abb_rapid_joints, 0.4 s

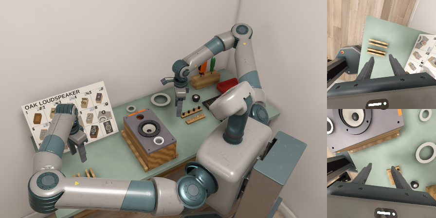R joints 128 48 -124 130 -73 71 29, 460 -239 968, 0 1 -100, 68 -73 -1, 73. L joints 112 49 -107 102 -76 87 -37, 600 304 988, 0 0 -100, 100 5 0, 56. Torso joints 635. Base. Camera -169 681 1990, 46 -58 -68, -77 -64 2
T_ROB_R: MoveAbsJ [128.0,47.7,-124.2,129.6,-73.1,71.0,28.6], vmax, fine, tool0;
T_ROB_R: g_MoveTo 72.6;
T_ROB_L: MoveAbsJ [112.3,49.1,-107.1,101.9,-76.2,86.9,-36.9], vmax, fine, tool0;
T_ROB_L: g_MoveTo 56.0;
Set_torso [635.3];
Set_base [0.0,0.0,0.0];

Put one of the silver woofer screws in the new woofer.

T_ROB_R: MoveAbsJ [118.5,62.1,-124.3,131.4,-86.1,74.9,24.6], vmax, fine, tool0;
T_ROB_R: g_MoveTo 58.6;
Set_base [0.0,0.2,0.0];
